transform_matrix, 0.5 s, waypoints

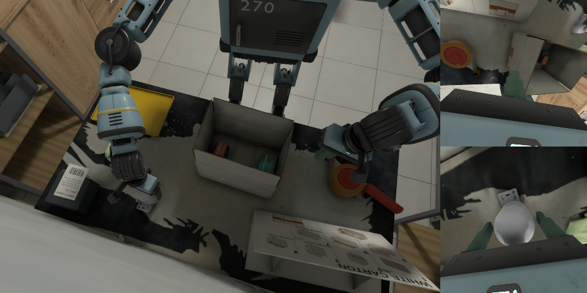R 584 -329 827, 7 -3 -100, -25 -97 1, 92. L 458 172 1038, -5 -31 -95, -15 -94 32, 0. Base. Camera 768 -28 1727, -39 -9 -92, -17 98 -2
right matrix: 0.965 -0.251 0.075 0.584 -0.250 -0.968 -0.029 -0.329 0.080 0.010 -0.997 0.827; gripper: 0.092
left matrix: 0.988 -0.148 -0.052 0.458 -0.157 -0.937 -0.311 0.172 -0.003 0.315 -0.949 1.038; gripper: 0.000
base: 0.000 0.000 0.000

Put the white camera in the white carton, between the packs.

right matrix: 0.965 -0.251 0.074 0.584 -0.250 -0.968 -0.030 -0.328 0.079 0.010 -0.997 0.827; gripper: 0.080
